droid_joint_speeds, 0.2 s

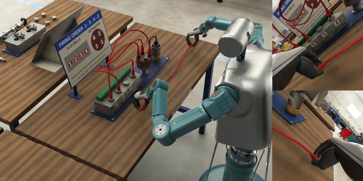R joints 55 75 -47 79 76 -47 4, 563 -545 844, 3 -2 -100, 100 -4 3, 12, tips 16 34 124, 23 62 125, 6 61 125. L joints 60 38 -56 115 27 -91 62, 547 175 845, 3 2 -100, -100 -8 -3, 12, tips 15 -35 124, 25 -61 126, 7 -61 125. Torso joints 226. Base. Camera -290 1657 2339, 39 -67 -63, -87 -50 -1

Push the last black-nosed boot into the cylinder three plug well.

[-0.09, 0.25, 0.19, 0.19, 0.37, 0.19, 0.70, 1.00, 0.000, 0.000, 0.000, 0.000, 0.000, 0.000, 0.000, 0.000, 0.000, -0.09, 0.12, 0.37, 0.29, 0.02, 0.04, 0.70, 1.00, 0.000, 0.000, 0.000, 0.000, 0.000, 0.000, 0.000, 0.000, 0.000, 0.000, 0.000, 0.000, 0.00]
